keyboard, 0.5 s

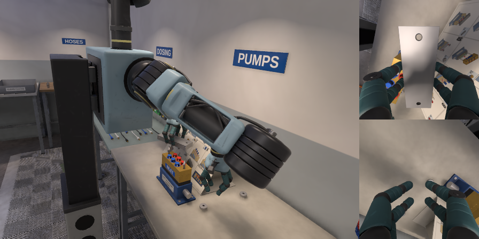R 151 475 661, 0 100 0, -90 0 43, 22, tips 18 -19 131, 19 19 131, -19 19 131, -19 -18 131. L 0 418 931, -1 100 0, 60 1 80, 49, tips 18 32 130, 19 -33 131, -19 -33 131, -19 32 131. Base. Camera 1410, 2 32 95, 100 -5 0

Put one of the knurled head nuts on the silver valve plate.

L> d5 r6 s78 e18 x15
